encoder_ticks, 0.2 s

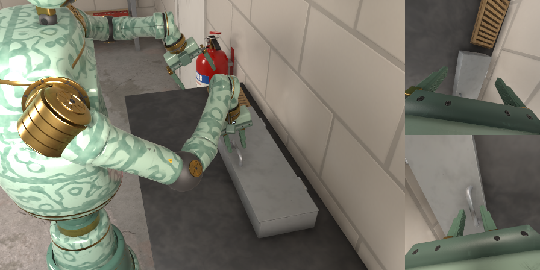R joints 51 -3 -54 79 71 -126 10, 493 24 109, 22 -1 -98, -98 1 -22, 34. L joints 41 60 -38 134 87 -112 2, 431 275 224, 49 -1 -87, 87 0 49, 110. Torso joints 415. Base. Camera 153 -893 861, 20 78 -59, 97 -24 0
2624,2016,1430,2944,2851,609,2164,34,2517,2729,1615,3571,3033,773,2071,110,415,0,0,2048

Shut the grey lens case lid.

2633,2012,1447,2983,2910,523,2226,34,2517,2729,1615,3571,3033,773,2071,110,415,0,0,2048
